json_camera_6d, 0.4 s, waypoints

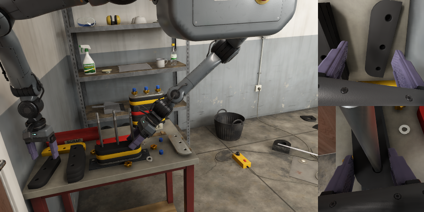R -123 162 977, -68 73 8, -25 -33 91, 58. L -459 198 882, 6 93 36, -100 4 5, 76. Base. Camera 573, -5 -93 -36
{"right": {"position": [-0.123, 0.162, 0.977], "rotation": [-0.687, -0.599, -0.412, -0.253, -0.335, 0.908], "gripper": 0.058}, "left": {"position": [-0.459, 0.198, 0.882], "rotation": [-0.033, 0.358, -0.933, -0.998, 0.043, 0.052], "gripper": 0.076}, "base": [0.000, 0.000, 0.000]}

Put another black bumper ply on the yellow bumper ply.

{"right": {"position": [-0.124, 0.161, 0.976], "rotation": [-0.688, -0.601, -0.407, -0.247, -0.333, 0.910], "gripper": 0.076}, "left": {"position": [-0.475, 0.213, 0.883], "rotation": [0.045, 0.361, -0.932, -0.998, 0.066, -0.023], "gripper": 0.076}, "base": [0.000, 0.000, 0.000]}
